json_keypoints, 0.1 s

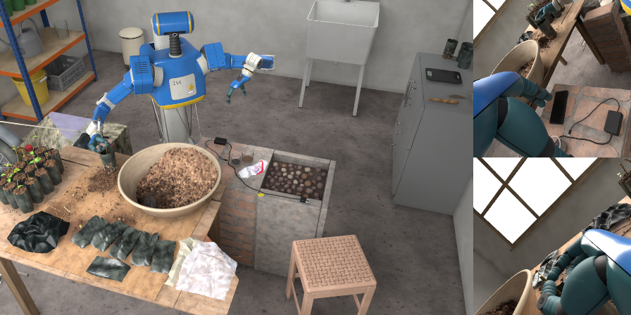R 408 -532 849, 87 50 -3, 50 -87 2, 0, tips 18 36 106, 19 53 108, 6 43 66. L 400 204 936, 0 0 -100, -17 98 0, 96, tips 15 12 123, 21 -106 124, 4 -106 125. Base. Camera 2153 -732 2137, -68 36 -63, 47 88 0
{"right": {"points": [304.6, -591.8, 852.7, 403.4, -523.1, 849.1, 413.4, -540.4, 849.5], "thumb": [17.7, 36.5, 106.4], "index": [18.9, 52.9, 108.4], "middle": [6.5, 43.2, 65.8]}, "left": {"points": [400.2, 204.0, 1055.8, 389.9, 261.2, 935.9, 410.1, 147.0, 935.8], "thumb": [15.2, 12.0, 123.1], "index": [21.2, -105.7, 124.2], "middle": [4.1, -106.2, 125.3]}, "base": [0.0, 0.0, 0.000]}

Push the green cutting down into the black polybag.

{"right": {"points": [304.6, -591.8, 852.7, 399.9, -516.9, 848.9, 417.0, -546.6, 849.6], "thumb": [16.7, 22.5, 107.4], "index": [16.9, 70.9, 108.4], "middle": [6.5, 44.2, 68.8]}, "left": {"points": [400.3, 204.0, 1055.8, 390.0, 261.2, 935.9, 410.2, 147.0, 935.7]}, "base": [0.1, 0.2, 0.000]}
